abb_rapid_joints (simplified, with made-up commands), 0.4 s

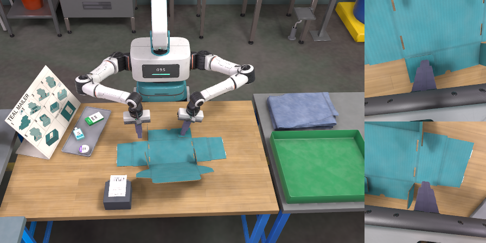R joints 104 31 -90 93 -76 95 -120, 469 -118 80, -1 3 -100, 5 -100 -3, 0. L joints 110 44 -108 114 -73 68 -111, 410 113 22, 1 -25 -97, 5 -97 25, 0. Torso joints 211. Base. Camera 1663 7 1491, -67 5 -74, 5 100 2
T_ROB_R: MoveAbsJ [103.9,30.7,-90.3,92.7,-76.2,94.7,-119.9], v10, fine, tool0;
T_ROB_R: g_MoveTo 0.0;
T_ROB_L: MoveAbsJ [110.4,44.2,-107.6,114.4,-72.6,67.7,-111.5], v10, fine, tool0;
T_ROB_L: g_MoveTo 0.0;
Set_torso [211.4];
Set_base [0.0,0.0,0.0];

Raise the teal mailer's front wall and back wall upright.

T_ROB_R: MoveAbsJ [101.7,16.8,-92.4,60.1,-80.6,96.3,-139.0], v400, fine, tool0;
T_ROB_R: g_MoveTo 0.4;
T_ROB_L: MoveAbsJ [109.7,43.9,-107.9,114.2,-72.8,67.1,-111.6], v10, fine, tool0;
T_ROB_L: g_MoveTo 0.4;
Set_base [0.1,0.0,0.0];
